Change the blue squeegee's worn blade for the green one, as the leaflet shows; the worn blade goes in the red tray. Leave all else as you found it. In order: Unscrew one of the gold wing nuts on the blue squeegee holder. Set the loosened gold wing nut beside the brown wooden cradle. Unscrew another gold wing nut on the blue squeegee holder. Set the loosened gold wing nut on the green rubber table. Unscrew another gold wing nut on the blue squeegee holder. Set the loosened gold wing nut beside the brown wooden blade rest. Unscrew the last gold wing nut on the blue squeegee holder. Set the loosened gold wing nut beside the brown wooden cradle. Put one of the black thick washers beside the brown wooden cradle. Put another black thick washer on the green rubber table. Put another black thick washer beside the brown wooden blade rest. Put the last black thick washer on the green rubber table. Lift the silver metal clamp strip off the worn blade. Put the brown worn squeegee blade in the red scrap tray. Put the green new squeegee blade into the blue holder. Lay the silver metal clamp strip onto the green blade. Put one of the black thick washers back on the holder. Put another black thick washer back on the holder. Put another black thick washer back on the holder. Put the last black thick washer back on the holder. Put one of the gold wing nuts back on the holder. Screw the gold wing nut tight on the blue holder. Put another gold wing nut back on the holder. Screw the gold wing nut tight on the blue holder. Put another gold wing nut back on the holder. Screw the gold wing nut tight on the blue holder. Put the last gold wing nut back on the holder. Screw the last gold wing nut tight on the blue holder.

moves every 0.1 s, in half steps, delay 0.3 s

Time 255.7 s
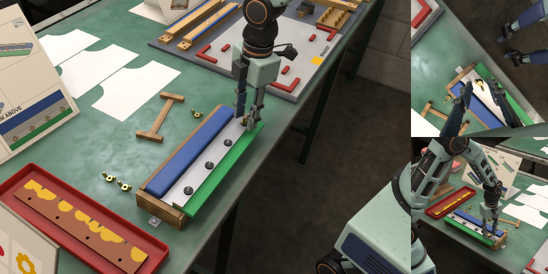C545 R531652423500600500552500415040e576515389

R474480522500436500500
R466490527498412499500
R460496531498398499500e504528549
R456500534500392500500e505534553
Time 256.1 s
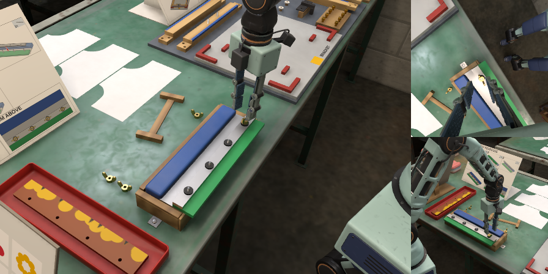C545 R528645425499600501568501427036e578513387

R457500533499394502500
R457500533499392502500
R459500533499394502500
R457500533501394503500
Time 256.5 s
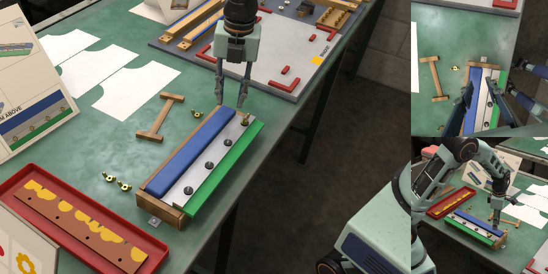C545 R519644432500600500600500495036e579519396

R457504533502394501500e497548546
R457510533502392501500
R462526532499402502500
R466554527499416502500
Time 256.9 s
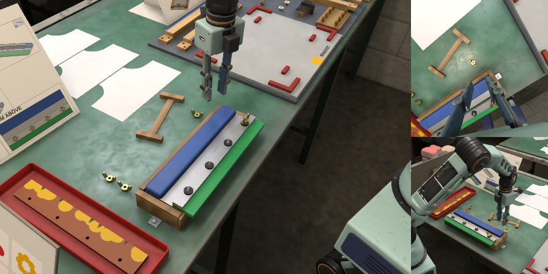C545 R510644439500600500572500569036e578528406

R476570518502438501500
R488566508502470501500
R497550501
R500532500
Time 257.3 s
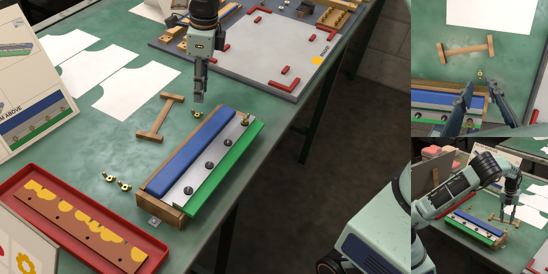C545 R502653446501600499511501599036e575541417

R500518500502500501500
hold
hold
hold
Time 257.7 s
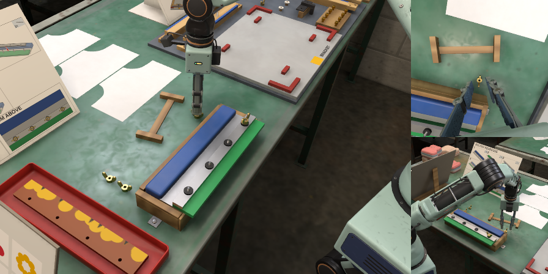C545 R501663446501600500504500600036e572548420

R503500499500522500500
R503502499500544500500e499494497
R501508498500550500500
R501516498500546500500
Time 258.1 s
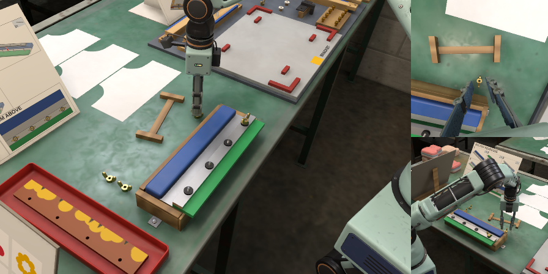C545 R501663446500600500505500600036e572548420

R501524498500528500500
R500528500500510500500
R499522502
R500512500500500500464
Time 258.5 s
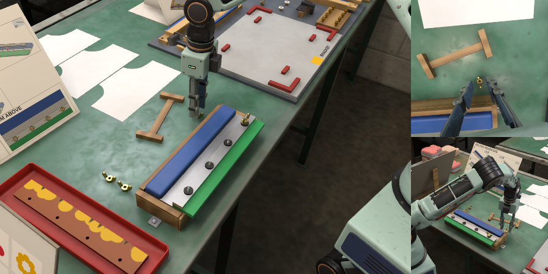C545 R502665446500600500539500592036e570548419

hold
hold
hold
hold
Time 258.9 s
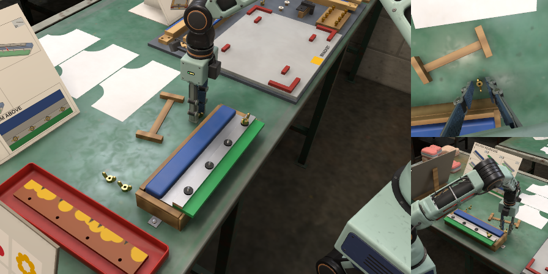C545 R502669446500600500541500591029e569550419

hold
hold
hold
R500494500
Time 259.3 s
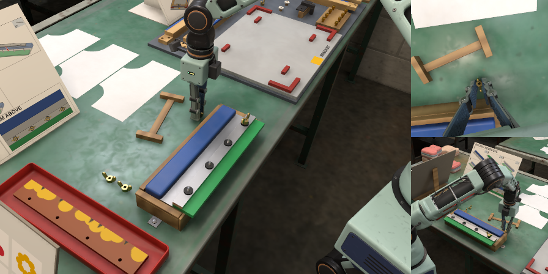C545 R502669446500600500541500591015e569550419

R500488500
R500470500
R500450500
R501424498500496500500
R504408491498488499500
R514418471498458499500e539456483
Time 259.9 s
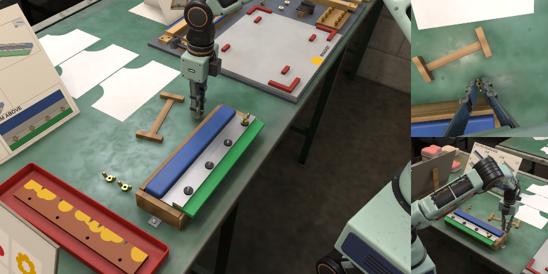C545 R502667446500600500541500591015e570548419

R522440450498428499500e547462489
R529468438500410500500e546470492
R530488434498404499500
R529498432498402499500
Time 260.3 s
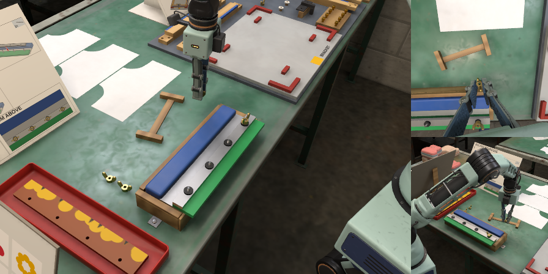C545 R503648443500600500526500596015e575538414

R529500432498402499500
R529500432498402499500e537496504
R531500433498402499500e536500508
R531504433498402499500e534500507
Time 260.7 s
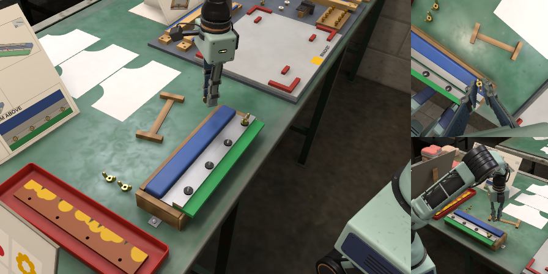C545 R509644429500600500457500590015e585532413

R527506436498408499500e527504508
R523514447498424499500e519510512
R516520465498448499500
R507518481498474499500
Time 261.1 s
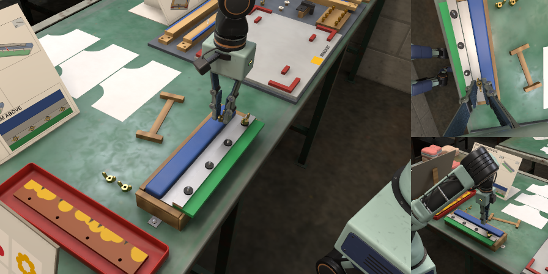C545 R516644414500600501407500537015e592531413

R502514494
hold
hold
hold
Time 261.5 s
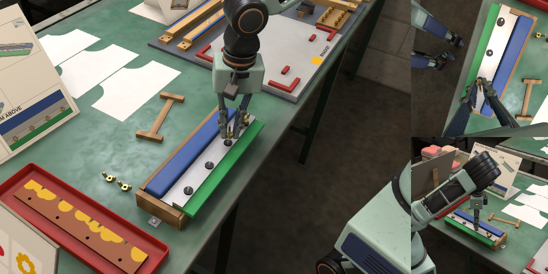C545 R520648405500600500400500495015e594533415

hold
R500502500
R497504501
R497508501
R500510500
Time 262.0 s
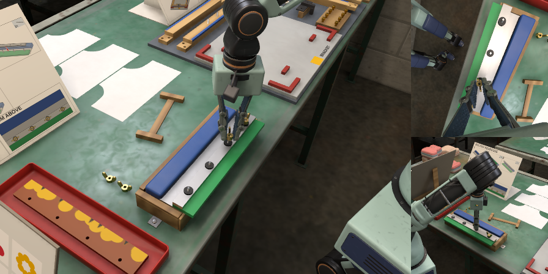C545 R520649405500600500400500495015e594533416

R500510500
R500508500
R500506500
hold
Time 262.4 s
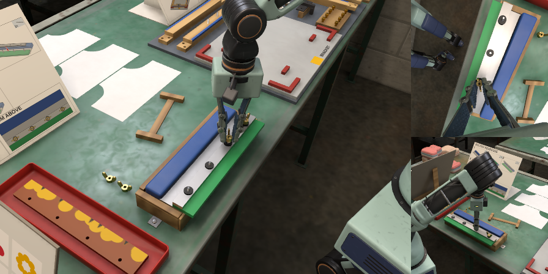C545 R519650405500600500400500495015e593534416

hold
R501500498500544500500
R501500498500590500500e486472475
R501500498500606500500
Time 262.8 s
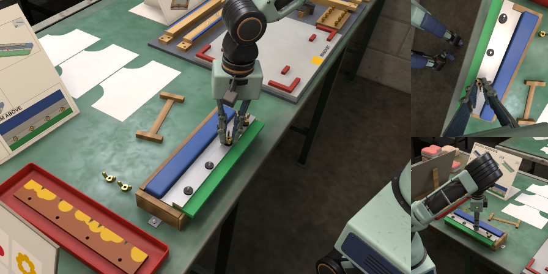C545 R519651406500600500400500495015e593535416

R499500497500608500500
R499500497501608498500e477470465
R498500499501608498500
R498500499500608500500
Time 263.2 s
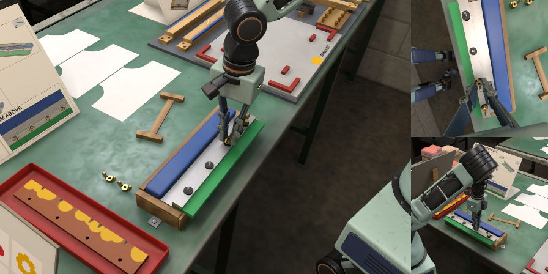C545 R520651406500600500417500556015e590530412

R498500499500606500500
R498500499501608498500e476480469
R498500499501606498500
R498500499500608500500
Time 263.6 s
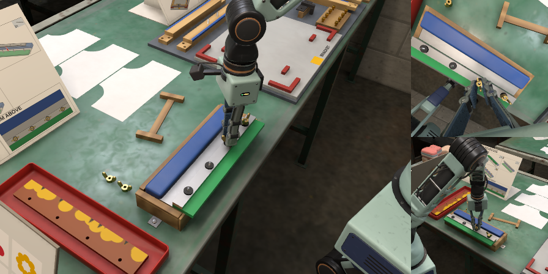C545 R520651405500600500484500599015e585523404

R498500499500606500500
R497500501500608500500
R497500501500608500500e481488471
R497500501501608498500
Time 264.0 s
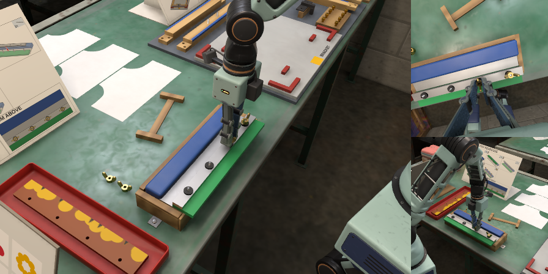C545 R520651405500600500561500579015e580519397

R499500502501608498500
R499502502503608499500
R500502500503608499500e480494473
R500502500501608498500
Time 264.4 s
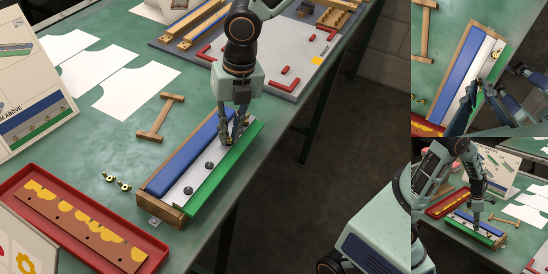C545 R519651405500600499600500510015e576516390

R500502500500608500500
R500502500501606498500
R500502500501598498529
R502502501501556498500
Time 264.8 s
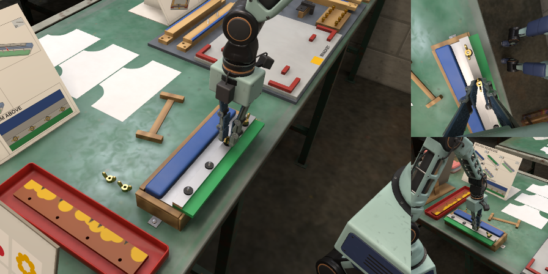C545 R519651405500600500581500441015e572514384

R502500501500506500500
R500500500500448500500
R500500500500404500500e520504527
R500500500500384500500
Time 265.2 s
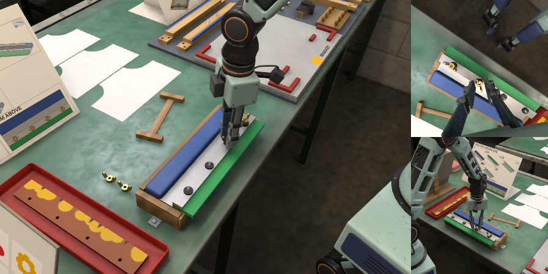C545 R519652405500600500529500404031e568513378

R502500501500382500500
R500500500499384502500
R500500500499384502500e525510535
R500500500500384500500
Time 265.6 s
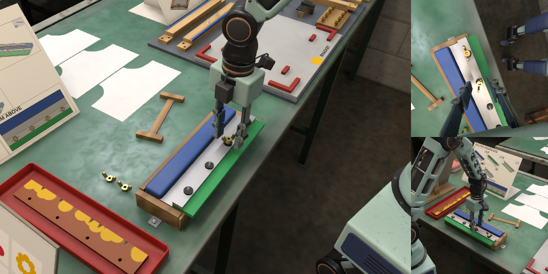C545 R519651406500600500585500447044e571514383

R500500500500386500500
R500500500498384499500
R500500500498382499500e525518540
R500500500500382500500
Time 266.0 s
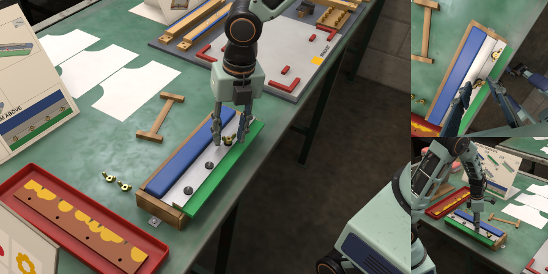C545 R519651405500600500595500532044e576516390

R500500500499386502500
R500500500499384502500e527524541
R502502501500384500500
R500502500500382500500
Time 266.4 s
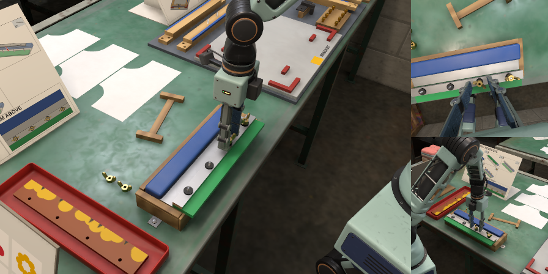C545 R519651405500600500534500594044e581519397

R498500499500384500500e525532540
R500500500500384500500
R502500501499384502500
R500500500499384502500
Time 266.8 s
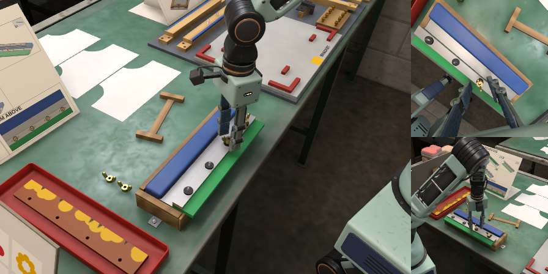C545 R519652405500600500449500586044e586524406

R500500500500386500500e520538538
R500500500500384500500
R499502502500384500500
R500502500500384500500e514540529
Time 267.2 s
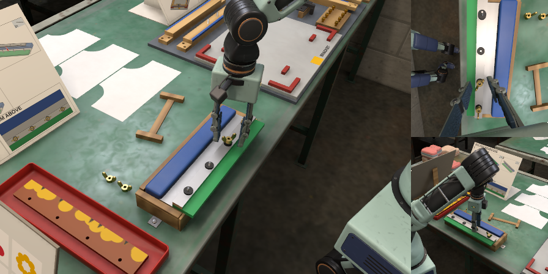C545 R520651405500600500401500514044e592532414

R500500500500382500500
R500500500500382500500
R500500500500388500460e513540522
R500500500500396500460
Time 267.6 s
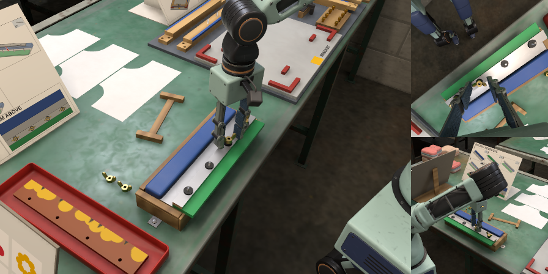C545 R519652405500600500427500432044e595540421

R502500501500416500460
R500500500500450500500
hold
hold
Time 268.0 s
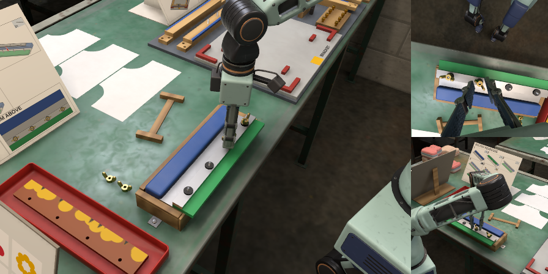C545 R519651406500600500498500400024e598549426

hold
R498500499500548500500e497492497
R498500499500598500500
R500500500500616500500
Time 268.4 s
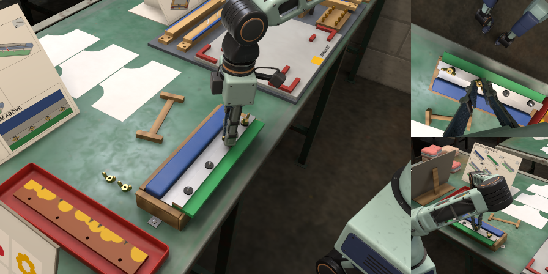C545 R520651405500600500512500401014e598550427

R500500500500614500500e490462477
R500502500500614500500
R500502500501614498500e484464474
R500502500501614498500
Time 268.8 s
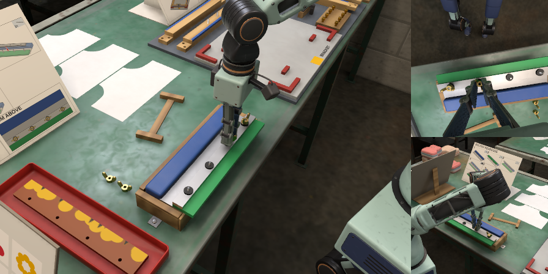C545 R520651405500600500446500416014e597545424

R500502500501616498500e481462471
R500502500501618498500
R500502500501616498500
R500502500501614498500e476466467
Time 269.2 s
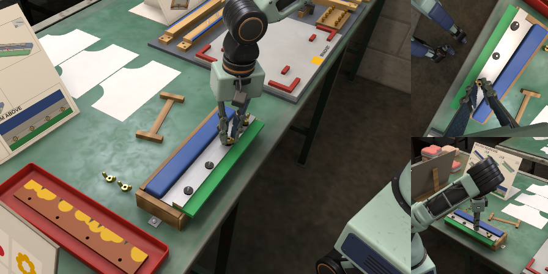C545 R519651405500600500401500487014e594537418

R500502500501614498500
R500502500501616498500
R500502500501616498500e476474463
R500502500501614498500
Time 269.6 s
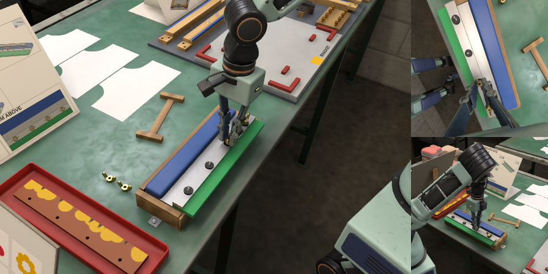C545 R519651405499600500427500568014e590529411

R501502498501614498500
R501502498501614498500
R501502498498614499500e476482469
R501502498500614500500
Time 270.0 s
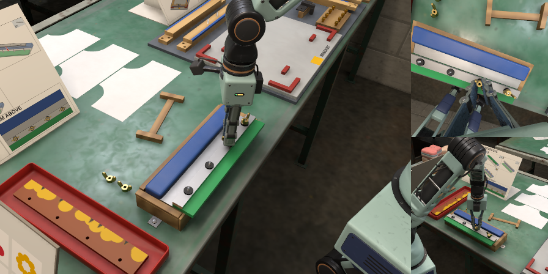C545 R519651406499600500506500600014e584522403

R501502498501616498500
R501502498499614497500e479490472
R501502498499616497500
R501502498501614498500
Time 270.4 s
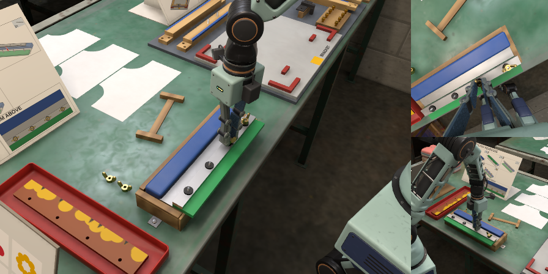C545 R519651406499600500574500568014e579517394

R499502497501614498500
R499502497501614498500e480494475
R499502497501616498500
R499502497500614500500
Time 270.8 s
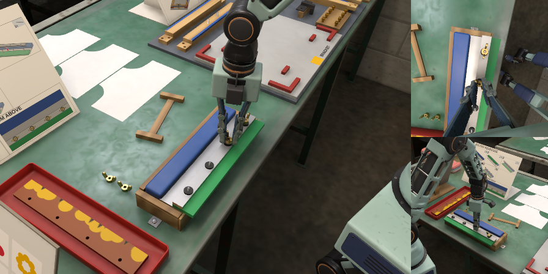C545 R519651406500600500597500476014e574515387

R499502497500606500530
R499502497500562500500
R500502500501504498500
R501500503500448500500
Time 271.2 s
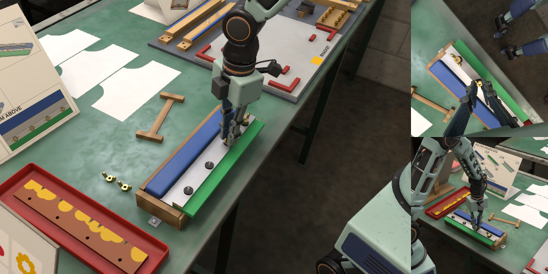C545 R520651406500600500544500410014e570514381

R500500500500404500500
R500500500500386500500e524506533
R500500500500384500500
R500500500499382502500
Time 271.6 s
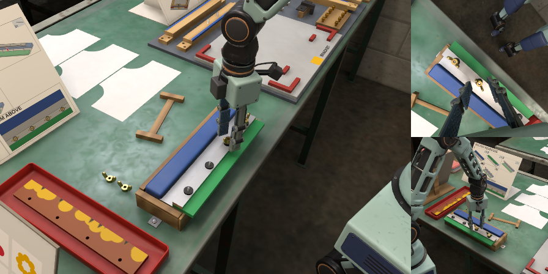C545 R519652406500600500553500415044e569514380

R501500498497382501500
R500500500500386500500
R499502502500384500500e524514537
R500502500500384500500
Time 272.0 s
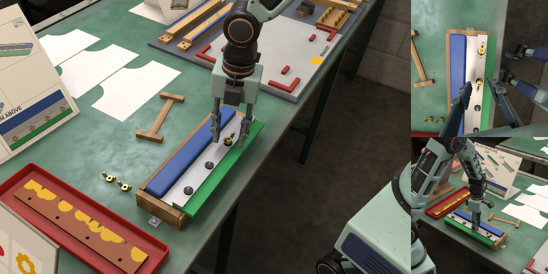C545 R519652405500600500599500488044e573515387

R501500503499384502500
R500500500497384501500
R500500500500384500500e525522540
R500500500500386500500
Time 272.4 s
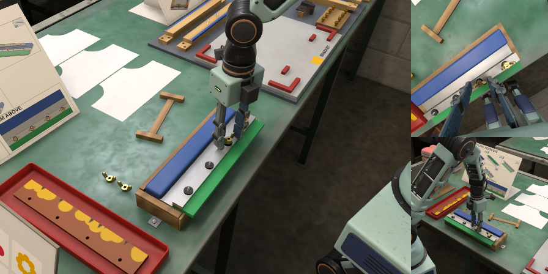C545 R519652406500600500571500570044e578518394

R501500498500384500500
R500500500500386500500
R500500500500382500500e526534543
R499500502500384500500
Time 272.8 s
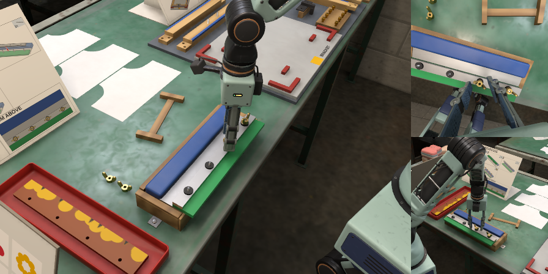C545 R520652405500600500492500600044e584522402

R500502500499384502500
R500502500499384502500
R500500500500384500500e520540536
R500500500500384500500
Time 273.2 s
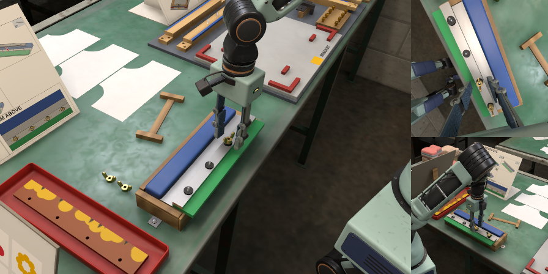C545 R519652406500600500417500556044e589529411

R500500500500384500500
R500500500500386500500e514540529
R500500500500382500500
R500502500500384500500
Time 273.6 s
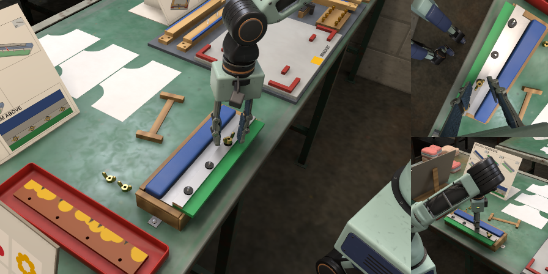C545 R519652405500600500404500471044e594537418

R501502498500384500460e513538522
R500500500500396500460
R500500500500414500460
R500500500500450500468
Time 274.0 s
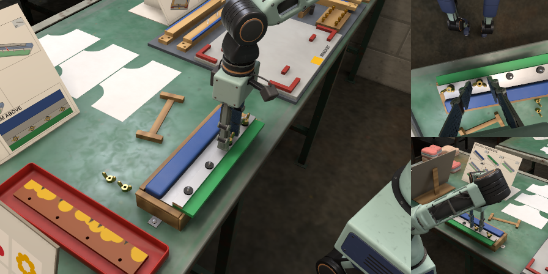C545 R519652405500600500462501408044e597545424

hold
hold
hold
hold
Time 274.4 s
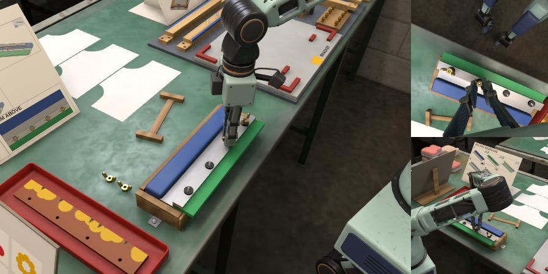C545 R519652405500600501513501401014e598550427

hold
R500500500500548500500e500490496
R500500500500598500500
R500500500500614500500
R500500500500614500500e490466481
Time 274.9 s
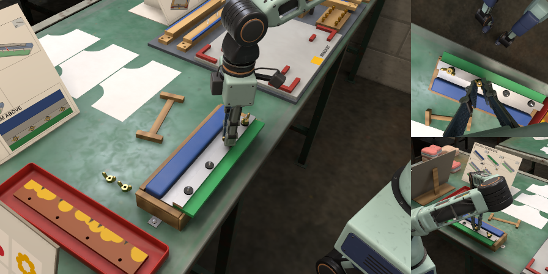C545 R519652405500600501508501400014e598550427

R500500500500614500500
R500500500500618500500
R498500499501614498500e483464472
R498500499501616498500
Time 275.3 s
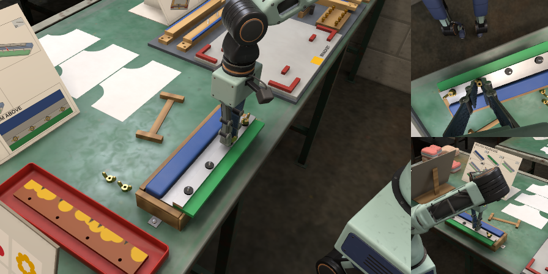C545 R519652406500600500429500429014e597544423

R500500500501616498500e480464469
R500500500501616498500
R500500500501618498500e476464467
R498500499501614498500
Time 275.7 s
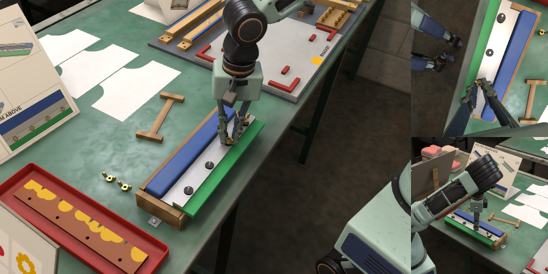C545 R519652406500600500400500508014e593535417

R499500497501616498500
R499500497501618498500e476472463
R501500498500616500500
R500502500500616500500
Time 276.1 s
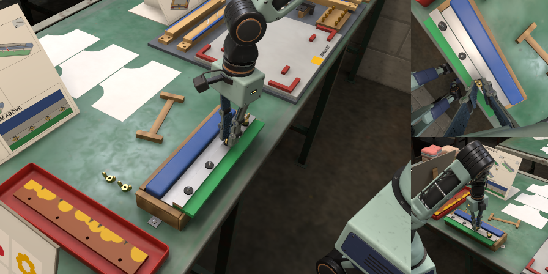C545 R519652406500600500443500582014e588528410

R501502498501612498500
R499502497501616498500e475480466
R499502497501614498500
R499502497500616500500
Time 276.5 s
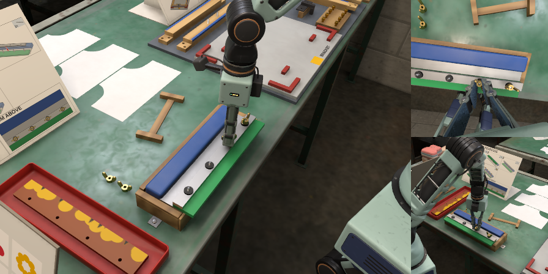C545 R519652406499600500528500596014e583521401

R499502497500614500500
R499502497500616500500
R499502497501614498500e479492472
R499502497499614497500
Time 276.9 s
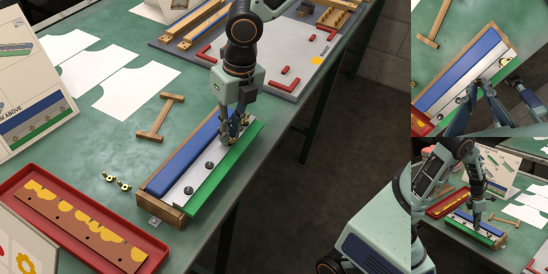C545 R519652406500600500586500550014e578517393

R499502497498614499500
R499502497500616500500
R499502497501612498500
R499502497501604498530
